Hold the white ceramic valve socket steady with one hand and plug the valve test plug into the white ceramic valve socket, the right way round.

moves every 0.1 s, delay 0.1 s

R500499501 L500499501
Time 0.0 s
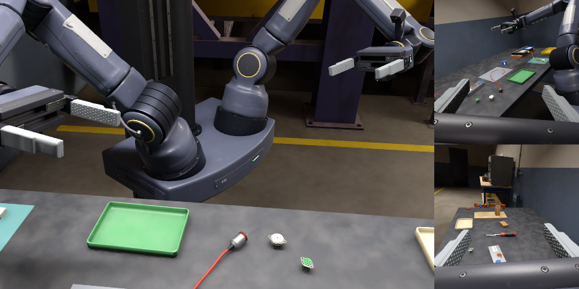C532 R460564360594507466468483407110e405545457 L571581453419507442445527579110e575538540

R500497501 L500498501
R499492501e500493500 L500493501e500493500
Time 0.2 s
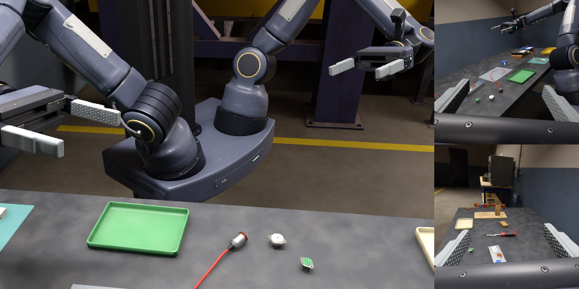C532 R461564360594507466468483407110e405545457 L571580453419507442445527579110e575538540

R499485501e499485500 L499485501e500485500
R500479501e500480500 L499479501e500479500
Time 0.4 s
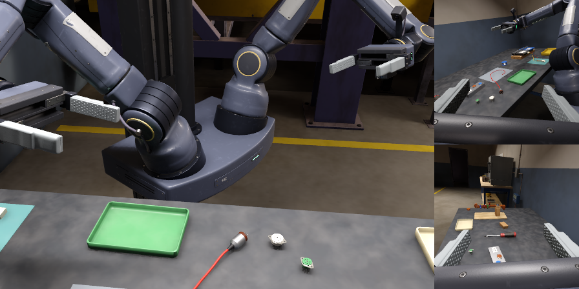C532 R460562360594507466468483407110e405544457 L571578453419507442445526579110e575537540

R500474501e501478500 L500474501e498478501
R500475501e502478501 L500475501e498479501
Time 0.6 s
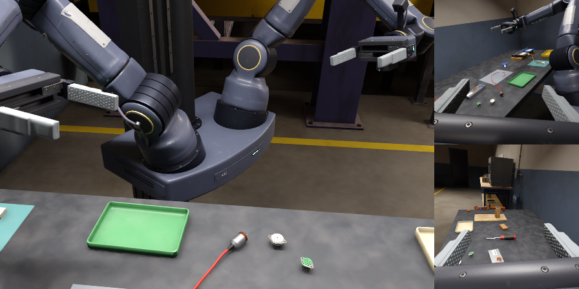C532 R461557360594507466468483407110e405539457 L571573453419507442445526580110e575532540

R500477501e501479500 L500477501e499479500
R500479501e499480500 L500480501e500480500
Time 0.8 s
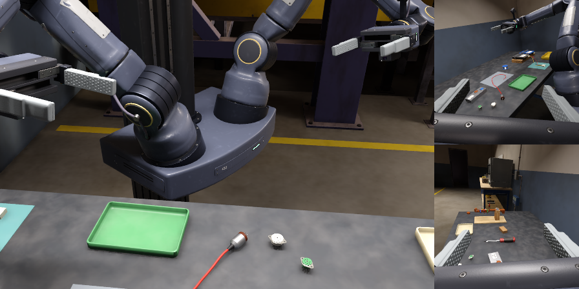C532 R460551360594507466467483407110e405534457 L571568453419507442445526580110e575527540

R500480501e499480500 L500480501e501480500
R499479502e500479500 L500479501e500479500
